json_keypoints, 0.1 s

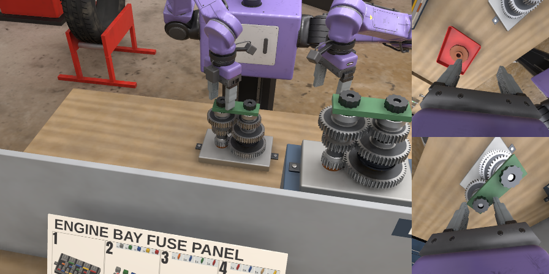R 477 -36 993, 1 0 -100, 62 79 0, 56. L 452 247 1038, 0 0 -100, -82 -57 0, 80. Base. Camera 1388 95 1662, -74 -14 -66, -18 98 -1
{"right": {"points": [476.2, -35.1, 1113.1, 454.0, -65.6, 993.0, 500.9, -5.6, 993.3]}, "left": {"points": [452.5, 247.0, 1157.7, 411.2, 218.7, 1037.7, 493.2, 275.5, 1037.6]}, "base": [0.0, 0.0, 0.000]}

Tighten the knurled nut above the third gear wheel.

{"right": {"points": [476.2, -34.9, 1113.6, 453.6, -65.3, 993.5, 501.1, -5.7, 993.7]}, "left": {"points": [452.7, 247.1, 1157.2, 411.5, 218.9, 1037.3, 493.4, 275.7, 1037.2]}}
